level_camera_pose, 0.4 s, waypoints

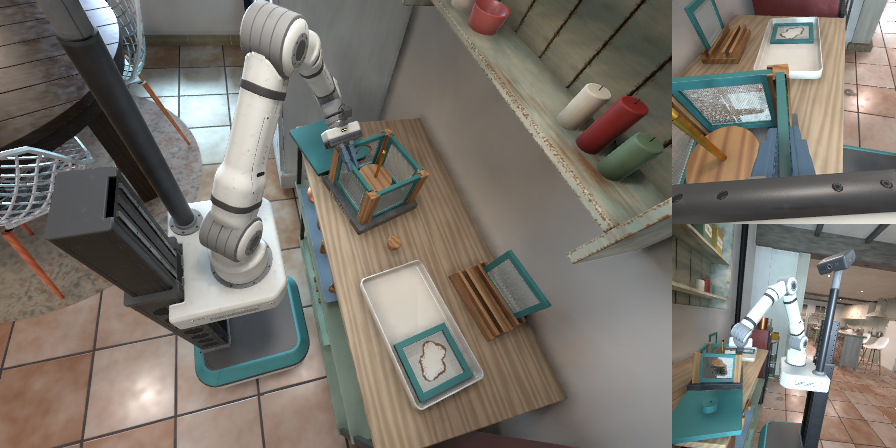R 138 693 616, 41 57 -71, -86 0 -50, 11. Base. Camera 880, 11 86 51, 99 -13 0
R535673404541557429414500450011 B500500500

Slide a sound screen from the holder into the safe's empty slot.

R535675404541557429414500449000
